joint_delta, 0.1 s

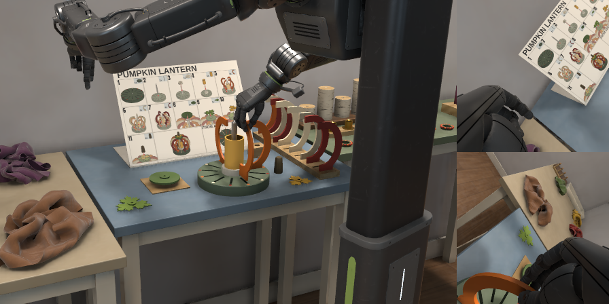R joints 47 33 -97 125 13 -59 24, 324 22 992, 28 -9 -96, 26 97 -1, 2, tips 13 32 105, 20 47 105, 6 46 106, -8 36 47, -18 35 43. L joints 43 57 -41 85 79 -60 -21, 574 334 1111, 0 0 -100, -82 57 0, 45, tips 13 0 104, 13 -79 105, 6 -37 62, -8 -34 55, -18 -32 50. Torso joints 931. Base. Camera -771 1034 1472, 71 -61 -35, -65 -76 1

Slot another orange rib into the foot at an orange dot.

R499503499500498503500498t501513495i499495498m499494497r500499501l500500500 L500500500500500500500501t500500500i500500500m500500500r500500500l500500499 B500500500
